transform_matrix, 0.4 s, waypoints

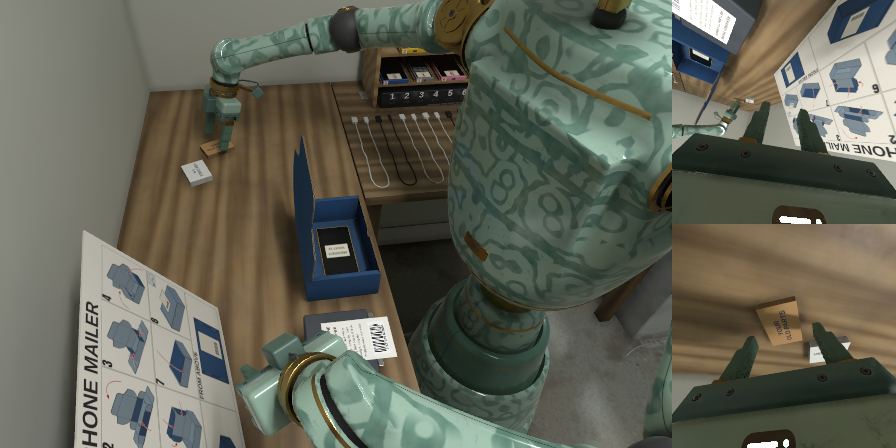R 452 -647 40, 29 4 -96, -17 99 -1, 77. L 565 107 235, 15 -69 -70, 98 22 0, 38. Base. Camera 623 392 766, -31 -62 -71, -91 42 3
right matrix: -0.942 -0.166 0.293 0.452 -0.162 0.986 0.037 -0.647 -0.295 -0.013 -0.956 0.040; gripper: 0.077
left matrix: -0.155 0.976 0.153 0.565 0.686 0.218 -0.694 0.107 -0.711 -0.003 -0.703 0.235; gripper: 0.038
base: 0.000 0.000 0.000

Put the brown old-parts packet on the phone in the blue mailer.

right matrix: -0.942 -0.166 0.292 0.453 -0.163 0.986 0.035 -0.646 -0.294 -0.014 -0.956 0.018
left matrix: -0.155 0.976 0.153 0.565 0.686 0.218 -0.694 0.107 -0.711 -0.003 -0.703 0.234
